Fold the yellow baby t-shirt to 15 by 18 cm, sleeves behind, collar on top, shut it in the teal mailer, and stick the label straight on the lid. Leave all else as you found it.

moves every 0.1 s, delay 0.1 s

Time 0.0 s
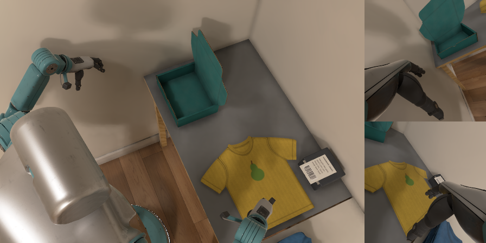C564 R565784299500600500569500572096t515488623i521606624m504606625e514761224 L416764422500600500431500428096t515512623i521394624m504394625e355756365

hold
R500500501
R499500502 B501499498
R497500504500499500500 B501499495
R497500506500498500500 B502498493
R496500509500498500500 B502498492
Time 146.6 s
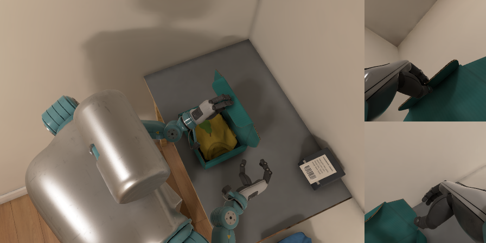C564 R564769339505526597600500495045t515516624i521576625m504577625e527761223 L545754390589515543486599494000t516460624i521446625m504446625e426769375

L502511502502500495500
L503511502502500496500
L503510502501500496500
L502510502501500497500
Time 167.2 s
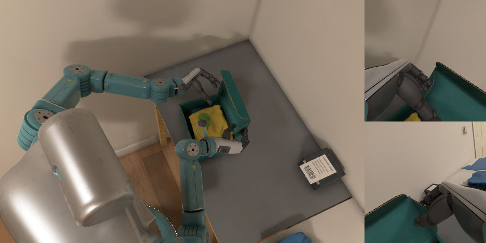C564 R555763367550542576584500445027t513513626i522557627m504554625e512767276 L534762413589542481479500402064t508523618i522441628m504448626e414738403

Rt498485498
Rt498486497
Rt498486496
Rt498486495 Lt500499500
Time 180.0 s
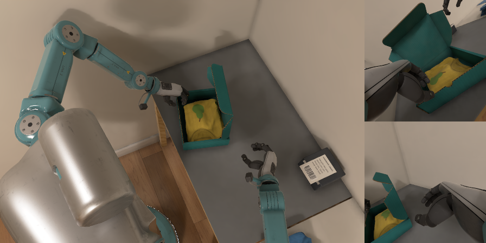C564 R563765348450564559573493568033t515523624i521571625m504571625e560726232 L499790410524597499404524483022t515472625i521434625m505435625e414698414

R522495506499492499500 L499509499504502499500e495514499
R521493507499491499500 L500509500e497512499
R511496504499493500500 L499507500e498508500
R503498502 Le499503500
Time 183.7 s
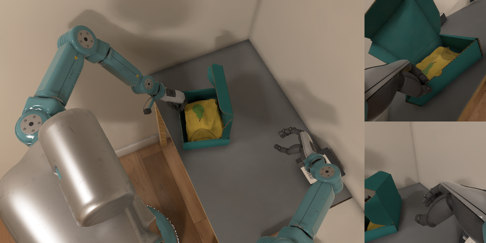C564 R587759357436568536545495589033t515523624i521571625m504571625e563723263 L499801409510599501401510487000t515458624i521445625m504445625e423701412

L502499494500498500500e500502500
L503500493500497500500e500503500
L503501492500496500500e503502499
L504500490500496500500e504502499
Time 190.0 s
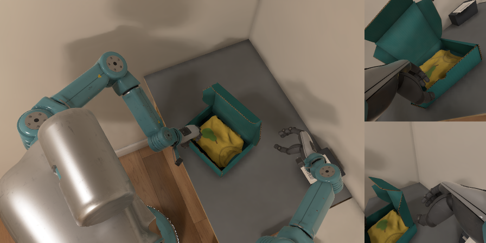C564 R587759357436568536545495589033t515523624i521571625m504571625e563723263 L512795371509599505425510435029t515475624i521431625m504432626e445719402

L498485505497501499500
L497485508494503497500
L495485513492504496500
L493484519491505495500
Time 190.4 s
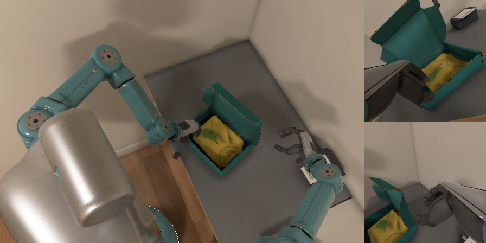C564 R587759357436568536545495589033t515523624i521571625m504571625e563723263 L512789372511599500424509436029t515475624i521431625m504432626e440715405

L492483525491505495500e461482515
L491483529491505495500e461480512
L491483531491505496500
L491483533491505496500
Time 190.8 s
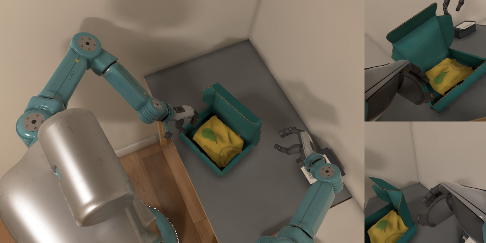C564 R587759357436568536545495589033t515523624i521571625m504571625e563723263 L509782382518597486420506441029t515475624i521431625m504432626e424708412

L491483533491505495500
L493485530491505495500
L496486526491505496500
L499487522492505496500
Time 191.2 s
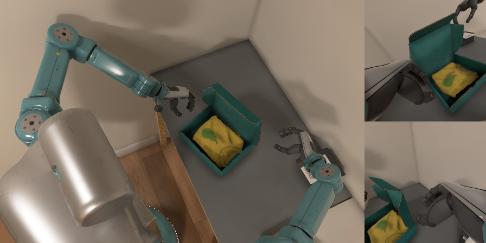C564 R587759357436568536545495589033t515523624i521571625m504571625e563723263 L505775395522593471416504446029t515475624i521431625m504432626e410701414

L500489517494503496500
L501494509
L501499502499500499500
hold
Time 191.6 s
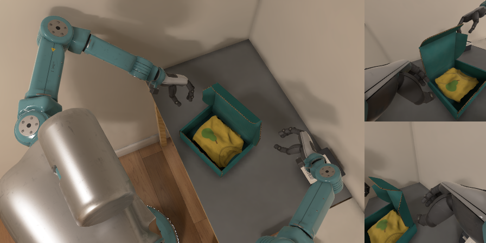C564 R587759357436568536545495589033t515523624i521571625m504571625e563723263 L505770402525589462413504450029t515475624i521431625m504432626e409693413

hold
Le499502500
Le495509500
Le491517500
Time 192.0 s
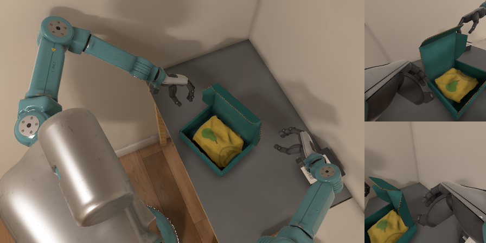C564 R587759357436568536545495589033t515523624i521571625m504571625e563723263 L505770402526589462413504450029t515475624i521431625m504432626e409694414

Le489520500
Le490521499
Le491522498
Le491522497
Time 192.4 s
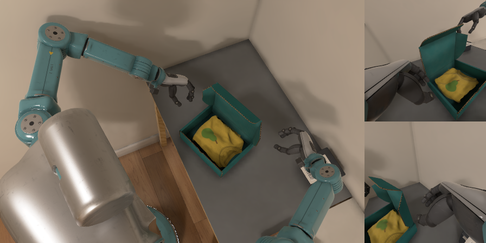C564 R587760357436568536545495589033t515523624i521571625m504571625e563723263 L505771401526589462413504450029t515475624i521431625m504432626e405702413

L499500500e492521497
Le493519497
Le494521496
Le495522495
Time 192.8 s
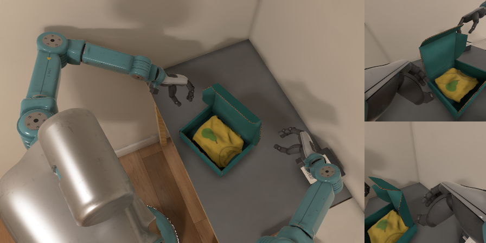C564 R587759357436568536545495589033t515523624i521571625m504571625e563723263 L505770401526589462413504450029t515475624i521431625m504432626e401711412

Le496521494
Le497520494
R499500501 L503498506498501499500e500517495
R498501502 L508494514495503498500e506510498
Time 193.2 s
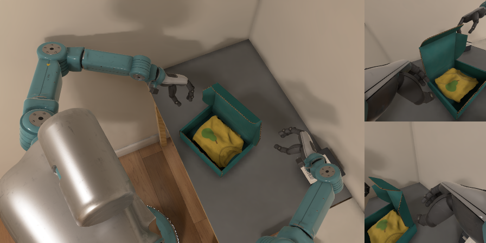C564 R587759357436568536545495589033t515523624i521571625m504571625e563723263 L505770401526589462413504450029t515475624i521431625m504432626e399720410

R498501503500499500500 L513490520493504497500
R497501504 L517489521493504496500
R496500504 L519489521493503496500
R495501504 L520491520493503496500
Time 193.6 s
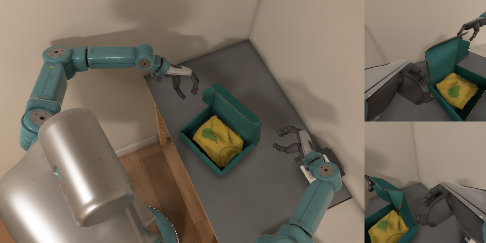C564 R586760358436568535544495590033t515523624i521571625m504571625e562723264 L510767408527584453411503454029t515475624i521431625m504432626e404723410

R495501504 L520492519493504496500
R495501504 L519494517494504496500
R495501505 L517495514494503496500
R495501505500499500500 L514497511494503497500
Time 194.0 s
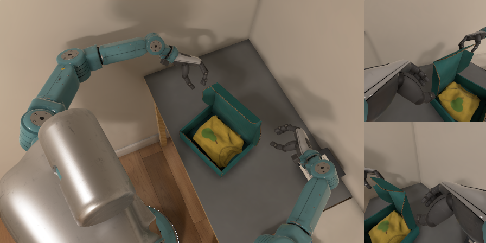C564 R584760360436568535544495590033t515523624i521571625m504571625e562723264 L519763416528577443409503459029t515475624i521431625m504432626e416725409

R494501505 L512498508495503498500
R494501505 L510499505497502498500
R494501505 L508499501498501498500
R494500505 L507499499
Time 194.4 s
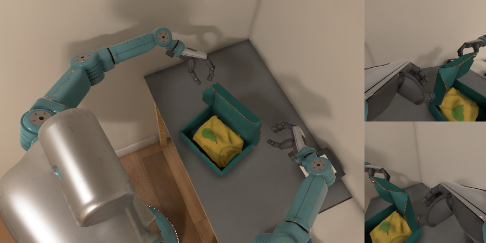C564 R582760362436568535543495590033t515523624i521571625m504571625e562724265 L524761419529571436407504463029t515475624i521431625m504432626e426726407

R495501505500499500500 L507500498499500500500
R496501505 L507500496499500500500
R496500504 L507500496
R496500504 L506500495499501499500
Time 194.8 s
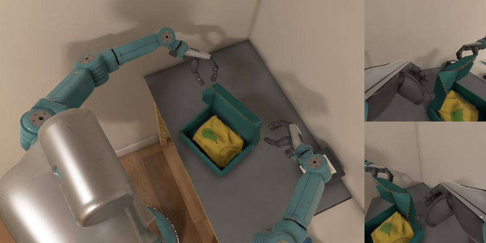C564 R580761364435568534542495590033t515523624i521571625m504571625e561724267 L527761418529569434407504463029t515475624i521431625m504432626e429727406

R496501503 L505500495
R497501503 L504500495
R498501502 L503500497
L501500498
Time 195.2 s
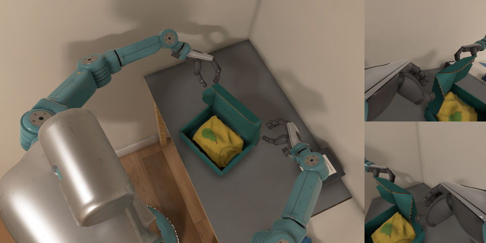C564 R578761365435568534542495590033t515523624i521571625m504571625e561725267 L530761416529568433407505464029t515475624i521431625m504432626e431727405

hold
hold
hold
R500499500499500501500 L500500500499500500500
R499499501 L501500499
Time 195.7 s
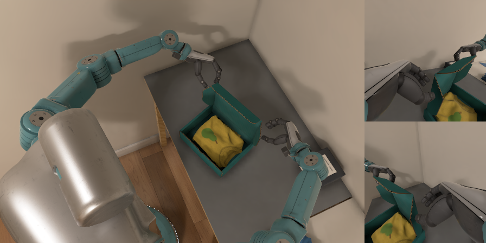C564 R578761366435568534542495590033t515523624i521571625m504571625e561725267 L530761416529569433407505464029t515475624i521431625m504432626e431727405

L502500498499500501500
R499500501 L502500498
R498500502499500501500 L503499497
R497500502 L503499497499500501500
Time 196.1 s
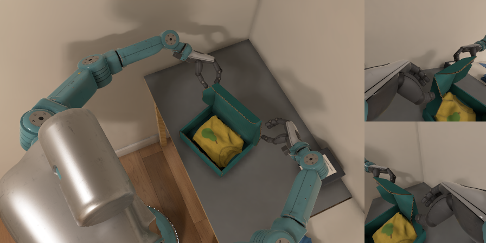C564 R577761366435568534542496590033t515523624i521571625m504571625e561724268 L530761415529568432407503464029t515475624i521431625m504432626e432727405

R497499502e501496501 L502500496
R496500501 L502500496
R494500502 L502500495
R493501502 L502500494
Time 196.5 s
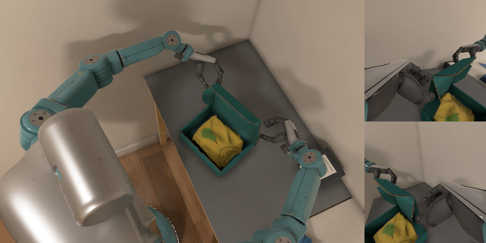C564 R576761367434568533542497591033t515523624i521571625m504571625e561723268 L531761414528568432407502464029t515475624i521431625m504432626e433727404

R493500502 L502500495
R492500502 L503500495t501500500
R492500503500500501500 L503500495
R494500504 L503500495
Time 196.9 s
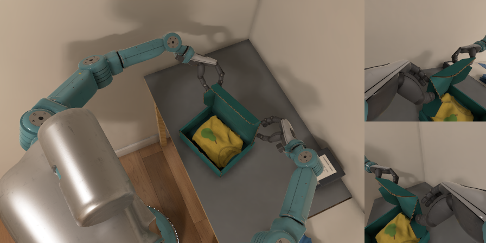C564 R573761368434568533542497591033t514523624i521571625m504571625e561724267 L532761411528568432407502464029t514476624i521431625m504432626e432727404

R495500504 L503500496t502499500
R494500504 L503500496
R495500504 L503500496
R495500504 L503500497
